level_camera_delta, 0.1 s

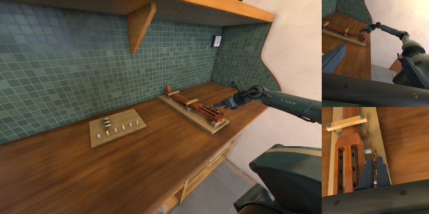R 337 336 558, -43 66 62, 82 -1 57, 7. L -287 48 124, 88 13 46, 47 -19 -86, 110. Base. Head -26 32. Camera 429, 0 53 85, 100 0 0

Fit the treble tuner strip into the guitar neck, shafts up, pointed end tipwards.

R499500499500501500493 L500500500
